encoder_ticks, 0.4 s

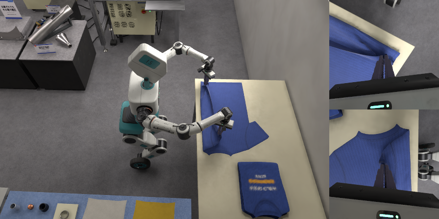R joints 107 31 -100 57 -77 97 -44, 591 -270 886, 0 0 -100, -94 35 0, 4. L joints 101 38 -93 80 -82 96 -105, 536 230 852, 0 0 -100, -53 85 0, 5. Torso joints 203. Base. Camera 230 -1132 2446, -2 56 -83, 100 1 -2
3265,2398,909,2701,1171,3149,1550,4,3202,2481,992,2962,1116,3136,849,5,203,0,0,2048

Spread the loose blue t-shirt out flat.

3257,2399,914,2701,1165,3146,1462,0,3203,2479,989,2957,1117,3134,1047,7,203,0,0,2048
